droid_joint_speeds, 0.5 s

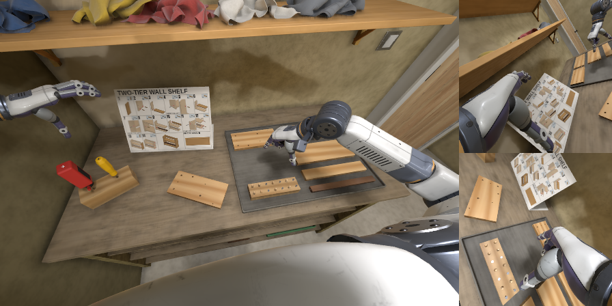R joints 14 66 -16 130 64 -73 13, 431 -277 195, -7 -5 -100, 86 51 -9, 72, tips 15 -12 123, 15 106 124, 6 44 74, -10 40 66, -21 39 60. L joints 61 65 -49 83 133 -59 -61, 601 304 347, 25 -47 -84, -40 74 -54, 96, tips 15 31 112, 21 -124 112, 4 -124 113, -13 -125 109, -29 -121 88. Torso joints 799. Base. Head -14 52. Camera 123 -18 664, 60 -15 -79, -24 -97 0

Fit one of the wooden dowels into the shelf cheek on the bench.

[-0.15, -0.46, -0.15, 0.14, -0.42, -0.02, -0.16, 0.25, 0.000, 0.000, 0.000, 0.000, 0.000, 0.000, 0.000, 0.000, 0.000, 0.000, 0.000, 0.000, 0.000, 0.000, 0.000, 0.00, 0.00, 0.00, 0.00, 0.00, 0.00, 0.00, 0.00, 0.000, 0.000, 0.000, 0.000, 0.000, 0.000, 0.000, 0.000, 0.000, 0.000, 0.000, 0.000, 0.000, 0.000, 0.000, 0.001, 0.000, 0.000, 0.000, 0.00, 0.00]
